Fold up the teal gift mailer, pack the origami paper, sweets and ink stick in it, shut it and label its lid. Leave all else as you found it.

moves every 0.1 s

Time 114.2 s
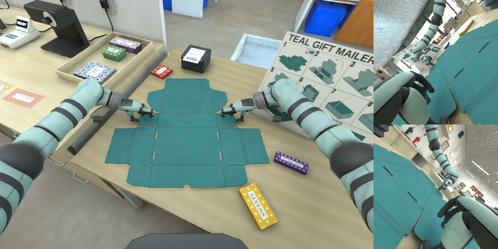C554 R541633356462592500408462500032t514507592i513567592m505537562e591588289 L460633356538593500407538499031t513492592i513433592m505464563e409588288 E500545

R495483498500500508500t499506498 L505483498500501492500t500494498
R490481498500499505500t499507498 L509482498500501494500e501495503
R485480498500499503500t498507498 L514480498t500493498
R480480498 L520481498500500498500t500494498
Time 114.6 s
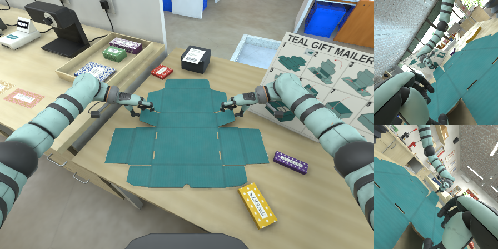C553 R538625357457590500410457500029t513511590i513567592m505537562e592587290 L463624357543590500410543499028t512489590i513433592m505464563e407587289 E500545

R476484499t499503499i500499500 L523484499t500497499i500501499
R474489500t500502500 L526489499t501499500i500501500
R473493500500500502500i500497500e492499505 L526492500t502499501i500503500
R473497500t500500501i500497499 L527497500i500504500m500500499
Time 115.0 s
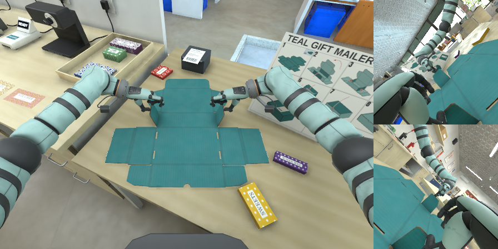C553 R527619357456590500410456500022t513516589i513566592m505537562e591585292 L473619357544590500410544499022t513484590i513434592m505464562e409585291 E500545

R474501499t500503500i501494498m500500498 L527501499500500498500t502494500i501509498m500500497
R475507499t500506499i501491497m500500497 L525507499t501490498i502514495
R476511499i501492498 L523512499t501488497i502514495m500500497
R481513498500500499500t500503500i500497500m500500497 L519513498500500501500t501492498i501507498m500500497
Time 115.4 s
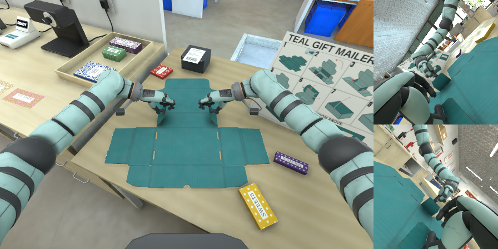C554 R517623356456590499410456500013t513521589i515557589m505537559e585587292 L484623356545590500410545499005t514473588i516449587m505464559e415588291 E500545

R485516497500500497500t501501501m500500497 L515515497500500503500t501497500i500501501
R488517497501500496500t501501501i500500501 L512517497501500504500t500508503i498492505m500501503
R492518498501500496500t501502500i500498500 L508519498501500504500t500510504m500501503
R494517499500500497500t500503499i500496500 L506517499500500504500t500511503m500500504
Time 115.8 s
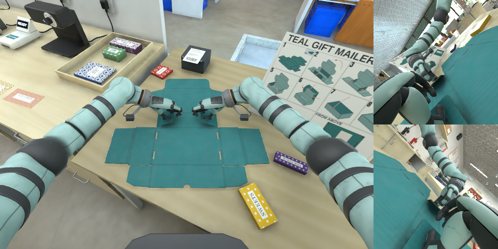C554 R512631356461592500408461499011t514523589i515556590m505537557e580589293 L488631356539592500408539500012t514478590i514443592m505464561e421590293 E500545

R495513499500500497500t500497501i500501501m500500505 L505513499t500508502
R499501499500500499500t500496502 L500501499
R504488499500500502500t500493502i499505501m500500505 L496488499500500499500t500505501i500498500
R506481499500500503500t499494501 L494481498500500497500
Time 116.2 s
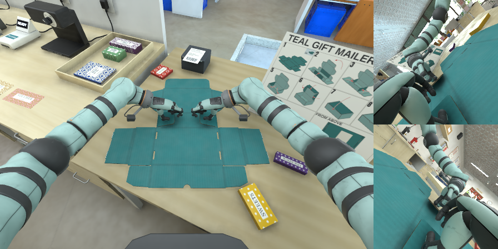C554 R513631356460592499408460499016t514519591i514559591m505537562e579590293 L488631356539592500408539500020t514485591i514441592m505464562e422590293 E500545

R507479498500500504500t499494501i499503501 L493479498500499496500t499504500i500496500
R510478498500500505500t499494500i499503500 L490479499500500495500
R515479499500500504500t500495500i500504500 L486478499500500496500t499503499i500496499e488493500
R521477499i500505500 L479476499t499501499i499496499e482489500
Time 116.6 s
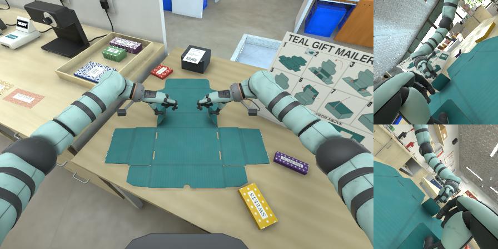C554 R518621356455589500411455500024t513513591i514563591m505537562e584588292 L483621356544590500410544499026t513488591i514437592m505464562e415588292 E500545

R528475498500500499500t500499499e521486499 L472475498500500501500t500500499
R532482495500500497500t499499500i499504500e523486497 L468482495500501503500t500501500i499496500
R532491490500500496500 L468491490500501504500t500501500
R525500476500500497500 L475500475500500503500
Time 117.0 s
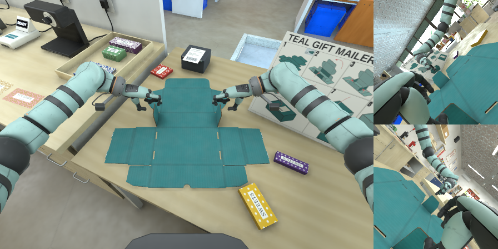C554 R532615353460591500409460500028t513512591i513567591m505537562e596583289 L469615353540592501408540500028t513489591i513433591m505464562e404583289 E500545

R516506461500500497500t500499500 L484506461500500502500
R512508454 L488509454499500502500
R511509453499499498500 L490509453499501502500
R510510454499499498500 L491509454499501502500
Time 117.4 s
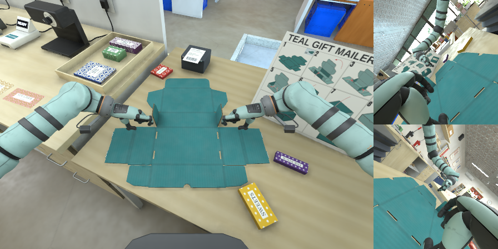C554 R538620334463593501407463500028t513511591i513567591m505537562e610586275 L464619333537593501407537499029t513489591i513432591m505464562e390586275 E500545

R510511454499499498500 L491510454499500502500
R510510454499499498500 L490511454499500502500
R509510454 L490510454500501502500e480496468
R509512457500500499500 L491512457e483495470
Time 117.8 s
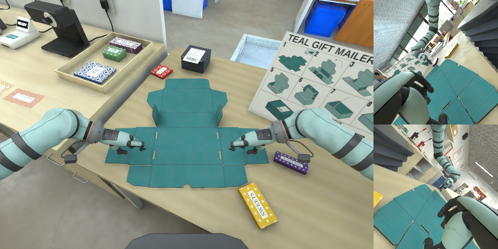C554 R542625314466594500406466500028t513511591i513567591m505537562e620586260 L459625313533594501406533499029t513489591i513432591m505464562e380586260 E500545

R508514464500500498500 L493514463499501501500e488499474
R505518477 L496517477
R502518491 L498519492
R500511498 L499512498
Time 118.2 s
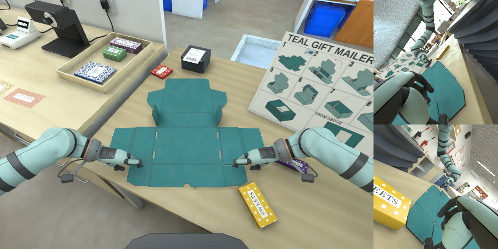C553 R544632306467594500406467500028t513511591i513567591m505537562e623588251 L457632305533594500406533500029t513489591i513432591m505464562e377587252 E500545

hold
R500499499
hold
R500500499 L500500499
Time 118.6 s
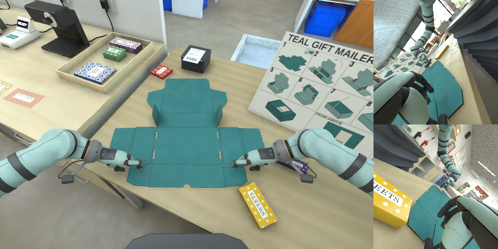C554 R544633306467595500405467500028t513511591i513567591m505537562e623588251 L457633305533594500406533500029t513489591i513432591m505464562e377588251 E500545

R499506498 L499506500
R497512498 L499512500
R494509499 L503509499
R492502499 L508502499
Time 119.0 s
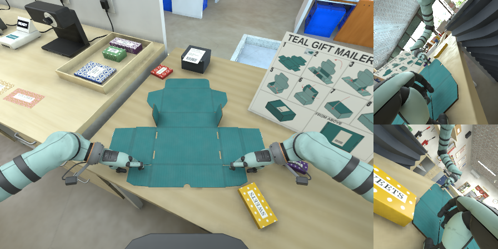C553 R542636306468595500405468500028t512511591i513567591m505537562e622591251 L458636306533594500406533500029t513489591i513432591m505464562e378590251 E500545

R492501499e497501505 L509501499
R493501500t501500500 L507501500500500500500
R495501500 L505501500t500499500
L504501499
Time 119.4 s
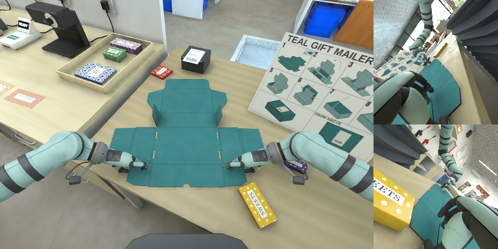C553 R541636306468595500405468500030t513509591i513567591m505537562e621591253 L459636306532595500405532500031t513491591i513432591m505464562e379591253 E500545

R496500499t500503499 L504500499t500497499
R496498499 L504498499t500496499
R496494499499500505500t500504499 L503494499500500495500
R497490498500500508500 L503489498500500492500t499495499
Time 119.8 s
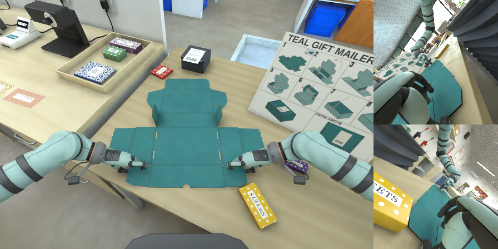C554 R541635305465594500406465500032t514508592i513567591m505537562e621590252 L459635305535594500406535500032t514492592i513432591m505464562e379590251 E500545

R496486498500500509500t499506498 L504486498500500491500t498494498
R495484498500500509500 L506484498500500492500t498493498
R491482499t499507497 L510482499500500494500t498493497
R486480499500500503500t499507497 L514480499t499492497
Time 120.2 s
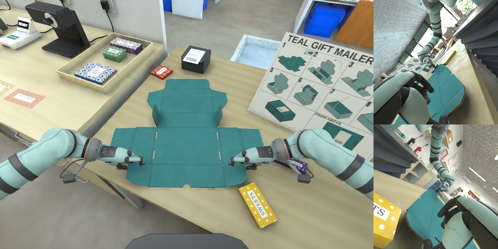C553 R539627306457591500409457500030t513509591i513567591m505537562e622590251 L461627306543590500410543499030t513491591i513432591m505464562e378590251 E500545

R481480499t499507498 L519481499
R477484499t499503499i500499500 L523484499500501498500t499497499i500501500
R474488500t501501500 L526488500t501499500
R473492500t501500501i500497500 L526492501i500503500
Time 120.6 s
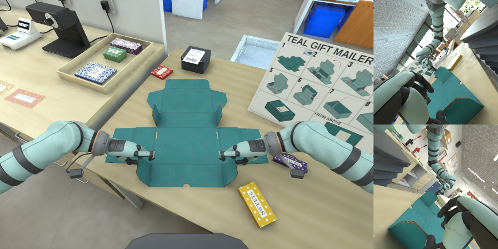C553 R530620306457590500410457500023t512516589i513567591m505537562e621589257 L470620306543590500410543500023t513484589i513433591m505464562e379589257 E500545

R473496500500500502500t501499501 L526496500500500498500
R473500500t501502501i501494499m500500497 L526500500t500497501i501507499m500500498
R475506499500500502500t501505500i501491498 L525506499t501492499i502512496m500500497
R477510499i501492498 L523510499t501489498i502513495
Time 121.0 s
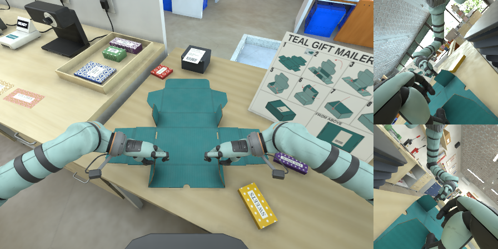C554 R519621305455589500411455500016t513519590i514559590m505537560e616593261 L481621305545590500410545500014t514480589i514442589m506464560e385593261 E500545

R481513498500500499500t500503500i500497500m500500497 L519513498500500501500t501494499i501505498m500500497
R485516498500500497500t501502500i500499501 L516516497500500503500t500497500i500501501m500500497
R489518499501500496500i500499501m500500497 L512518498500500504500t501499501i500500502
R492519499501500496500t501503500i500497500 L508518500501500504500t500497500i500502501m500500498
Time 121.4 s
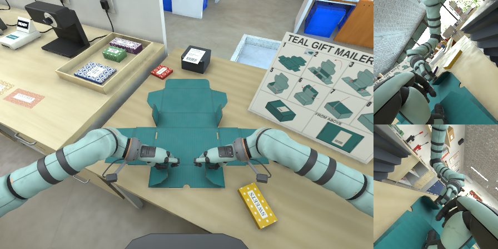C553 R513629305459591500409459500011t514523589i514557591m505537557e610597264 L488629305540591499409540500006t514474589i515446589m506464557e390597264 E500545

R494517499500500496500t500498501i500501501m500500505 L506517500501500503500t500507503i499496503m500500505
R495513499m500500505 L504513499500500503500t499509503
R499500499t500496502m500500505 L500501499500500501500t499510503
R504488499500500501500t500494501i500503500 L496488499500499498500t500508501i500497500
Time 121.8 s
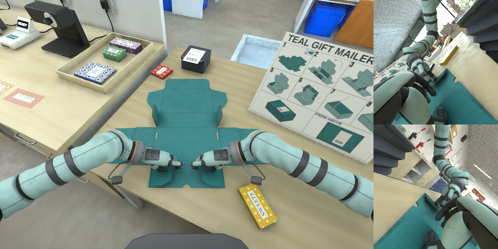C554 R512633305462592500408462500014t514521590i514558591m505536562e608599265 L489632305539592500408539500016t514481591i514442592m506464562e392599265 E500545

R506482499500500503500 L494481499500499497500t500507500i500498500
R507479499500500505500t499495500i499503500 L493479499500500496500t500506500i500497500
R510479499500500505500t499495500i499503500 L490479499500501495500t499505499i499497500
R514479499500500504500t499495500i499503500 L486479499500500496500t499505499i499496500
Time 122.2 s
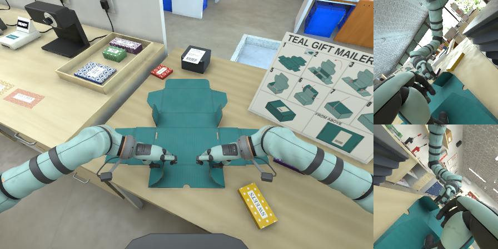C553 R516624305456590500410456500022t513515591i514561591m505536562e612596263 L484624305544590500410544500024t513488591i514439592m506464562e388596263 E500545

R522477499500500501500i500505500 L479477499t499501499i499495500
R528476500500500499500t500499500 L472476499500500501500i500495500
R533483501500500497500t500498500i500505500 L467483501500501503500i500496500
R536492504500500496500i499503500 L464492504500501504500
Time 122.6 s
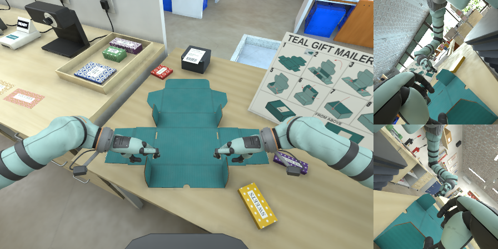C553 R529616306458591500409458500027t513512591i514566591m505536562e620587259 L471616306542591500409542500027t513488590i513433592m506464562e380587259 E500545

R537502513500500496500 L462502514500500504500t500501500
R538509523500500497500 L462509523500500503500
R538512527499500497500 L462512527499500503500
R538512528500500497500 L462513528500500503500
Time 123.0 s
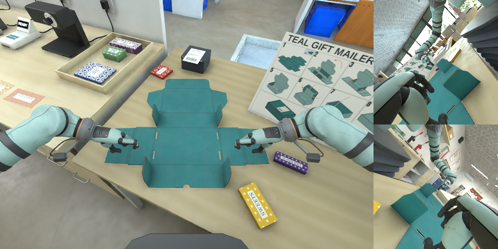C553 R546620316462593500407462500029t513511591i513568591m505536562e623583258 L454620316538593500407538500028t513489590i513433592m506464562e377583258 E500545

R538513528500500496500 L462513528500500504500
R537513527500500496500 L463513527500500504500
R535514525500500497500 L466514525500500503500
R530516522501500497500 L470516522500500503500
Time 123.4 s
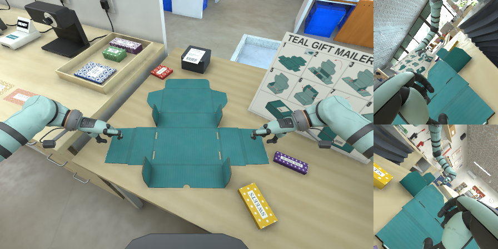C553 R562626328466594500406466500029t513511591i513568591m505536562e621583262 L438626328534594499406534500028t513489590i513433592m506464562e379583262 E500545

R518519514501500497500 L481519514
R507520505 L493520505
R502512500500500499500 L498512500
hold
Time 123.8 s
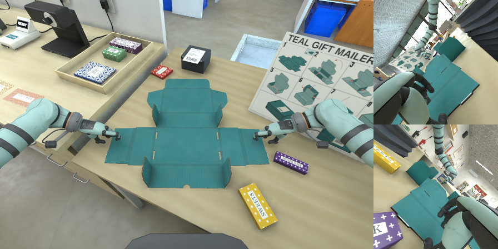C554 R566633330467594500406467500029t513511591i513568591m505536562e618586264 L434633330533594499406533500028t513489590i513433592m506464562e382586264 E500545

hold
hold
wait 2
R500499500 L500500500
hold
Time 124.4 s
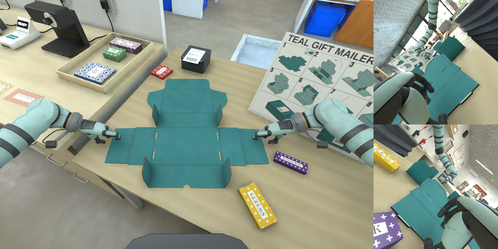C554 R566633331467595500405467500029t513511591i513568591m505536562e618586264 L434633331533594499406533500028t513489590i513433592m506464562e382586264 E500545

R500499499
hold
R500499499
hold
R499503499 L500503499
R499510498 L499510500
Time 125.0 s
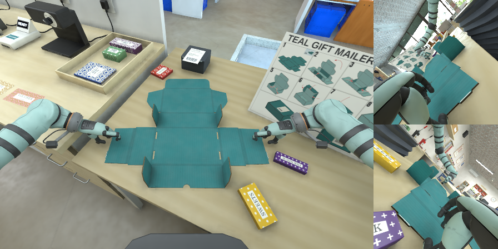C553 R566634331467595500405467500029t513511591i513568591m505536562e618587264 L434634331533594499406533500028t513489590i513433592m506464562e383587264 E500545

R497511498 L501511500
R493505498 L506505499
R491502498 L509502498
R491502499 L509501499500500500500
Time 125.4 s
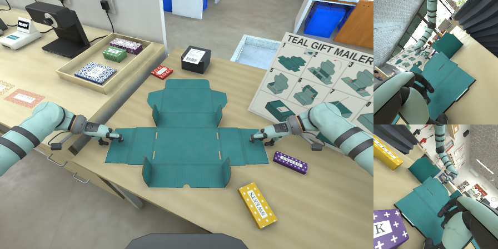C553 R563637331468595500405468500028t513511591i513568591m505536562e616589265 L436637332533595500405533500028t512489590i513433592m506464562e384589266 E500545

R494502500 L506501500t501500500
hold
R497501499
R497499499t500501500 L503499499
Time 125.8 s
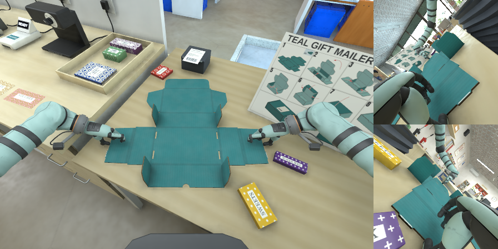C553 R562636331468595500405468500029t513510591i513568591m505536562e616589265 L437637332532595500405532500029t513489591i513433592m506464562e384589266 E500545

R498496499500500503500 L503495499500501497500
R498491499500500506500t500502499 L502491499500500494500
R498487498500500508500 L502487499500500492500e499498500
R497484498500500509500e501498500 L503484498500500491500t500497499
